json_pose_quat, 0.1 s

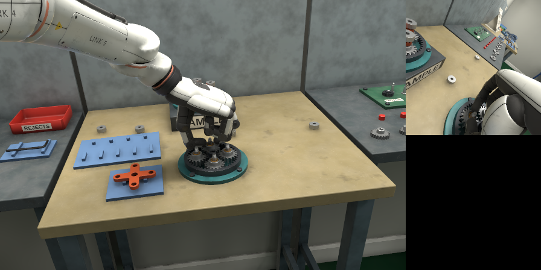R 640 -303 879, 3 -4 -100, 21 -98 5, 6, tips 24 46 155, 25 84 157, 9 64 89, -14 61 79, -31 59 72. Base. Camera -70 -291 1289, 88 1 -47, -2 -100 -6
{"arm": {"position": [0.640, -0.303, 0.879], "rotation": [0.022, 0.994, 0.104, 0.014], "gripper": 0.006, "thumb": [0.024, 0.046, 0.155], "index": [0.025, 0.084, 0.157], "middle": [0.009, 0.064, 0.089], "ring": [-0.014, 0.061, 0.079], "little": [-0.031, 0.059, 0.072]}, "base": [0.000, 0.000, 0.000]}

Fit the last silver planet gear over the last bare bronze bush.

{"arm": {"gripper": 0.004, "ring": [-0.015, 0.060, 0.079], "little": [-0.030, 0.059, 0.073]}}
